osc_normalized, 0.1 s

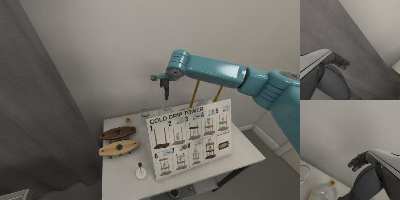R 605 -219 272, 0 0 -100, 98 -18 0, 83, tips 15 -3 124, 24 96 125, 7 96 125. L 448 310 684, 0 0 -100, -100 0 0, 96, tips 15 12 123, 21 -106 124, 4 -106 125. Base. Head -15 42. Camera 148 -22 652, 72 -19 -67, -26 -97 0

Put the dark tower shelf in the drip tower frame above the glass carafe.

[-0.004, 0.144, -0.039, -0.002, -0.009, 0.027, -0.73, 0.000, 0.000, 0.000, 0.000, 0.000, 0.000, 0.000, 0.000, 0.000, 0.000, 0.000, 0.000, 0.000, 0.000, 0.000, -1.00, 0.000, 0.000, 0.000, 0.000, 0.000, 0.000, 0.000, 0.000, 0.000, 0.000, 0.000, 0.000, 0.000, 0.000]
